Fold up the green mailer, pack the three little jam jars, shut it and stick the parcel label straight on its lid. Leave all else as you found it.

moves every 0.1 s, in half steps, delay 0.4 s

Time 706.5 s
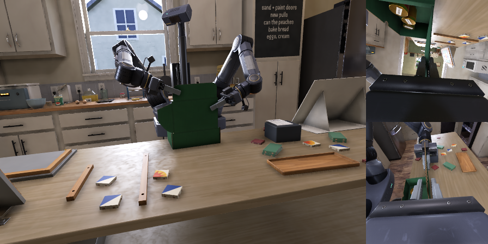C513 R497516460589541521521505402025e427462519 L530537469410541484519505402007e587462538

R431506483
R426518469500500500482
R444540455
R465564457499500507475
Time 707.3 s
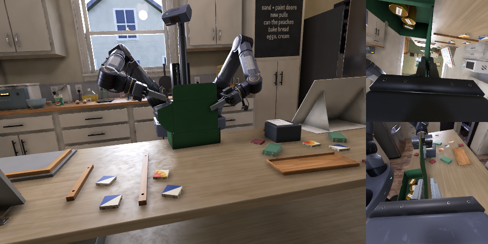C513 R480522452589541521521505402010e423468514 L530537469410541484520505402007e587462538

R494514556500500496500
R508506561504500486500
R526502561505500484500
R540498553505500484500
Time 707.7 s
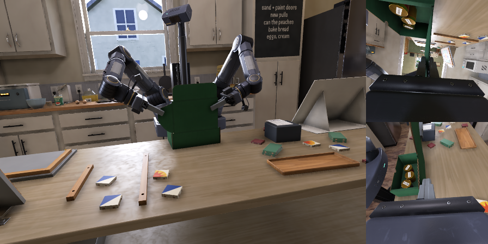C513 R478537454582554519520505402000e423470511 L530537469410541484520505402007e587462538

R548496547504500486500
R541500542493498488500 L499498507493496499500
R521504539479498491500 L496500523477496495500
R503512539471498493500 L493502533464496492500
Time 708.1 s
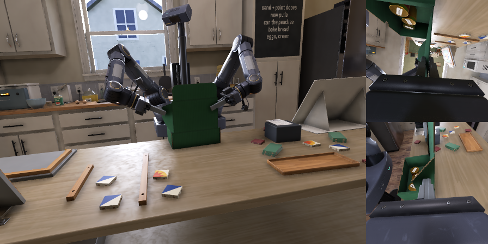C513 R480538464587546520519505402000e421467517 L530537469410541485519505402007e587462538

R495520546474498494500 L491504539459498491500
R494530547485500497500 L492506536459498492500
R494540547495500498500 L492510536459498492500
R492546541 L491512534461500491500
